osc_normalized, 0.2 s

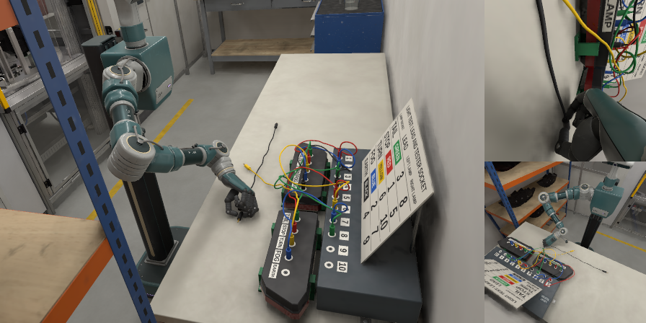R 465 -326 2, 1 -75 -66, 100 0 1, 6, tips 17 32 105, 18 62 107, 6 43 73, -10 40 65, -21 39 59. Base. Camera 780 -1138 788, -28 79 -55, 96 27 -10

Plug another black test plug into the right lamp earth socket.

[0.000, 0.000, -0.002, 0.000, 0.000, 0.000, 0.89, -0.002, 0.022, 0.000, 0.000, -0.022, 0.001, 0.000, 0.000, 0.000, 0.000, 0.000, 0.000, 0.000, 0.000, 0.000, 0.000, 0.000, 0.000]
